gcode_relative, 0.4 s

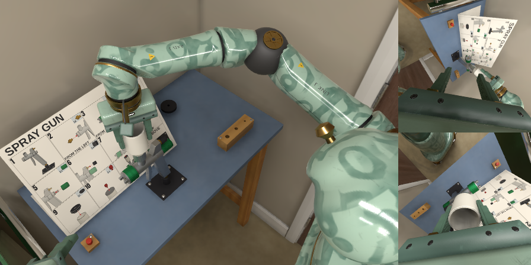R 574 -80 286, 0 -1 -100, 59 81 -1, 53. L 476 195 325, 39 -66 -64, 59 -35 73, 60. Base. Camera 201 260 905, 32 -54 -78, -86 -51 0

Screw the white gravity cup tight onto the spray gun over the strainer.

T1 G91 G1 X3.3 Y-1.7 Z0.2 A0.0 B0.0 C0.0 S47.6
